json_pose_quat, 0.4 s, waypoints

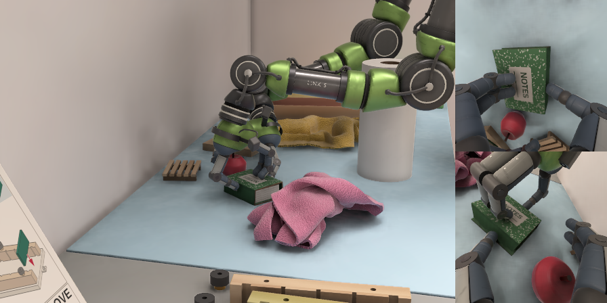R 538 183 44, 30 84 -44, 91 -12 39, 110, tips 0 -65 146, 12 63 147, -12 63 147. L 518 246 28, -24 -17 -96, 78 56 -29, 43, tips 0 30 129, 12 -30 130, -12 -30 130. Base. Camera 372 1554 504, 14 -95 -29, -99 -14 -1
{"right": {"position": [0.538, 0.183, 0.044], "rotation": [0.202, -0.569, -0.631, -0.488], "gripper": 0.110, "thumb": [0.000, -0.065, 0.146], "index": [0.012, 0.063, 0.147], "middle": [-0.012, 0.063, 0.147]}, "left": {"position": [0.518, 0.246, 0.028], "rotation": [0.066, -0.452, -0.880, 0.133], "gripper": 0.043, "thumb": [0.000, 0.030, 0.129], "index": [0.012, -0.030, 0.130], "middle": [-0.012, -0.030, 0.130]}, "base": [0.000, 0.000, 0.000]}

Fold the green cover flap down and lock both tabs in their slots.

{"right": {"position": [0.545, 0.190, 0.044], "rotation": [0.198, -0.570, -0.628, -0.491], "gripper": 0.096, "thumb": [0.000, -0.059, 0.146]}, "left": {"position": [0.514, 0.242, 0.025], "gripper": 0.041, "thumb": [0.000, 0.028, 0.129], "index": [0.012, -0.029, 0.131], "middle": [-0.012, -0.029, 0.131]}}
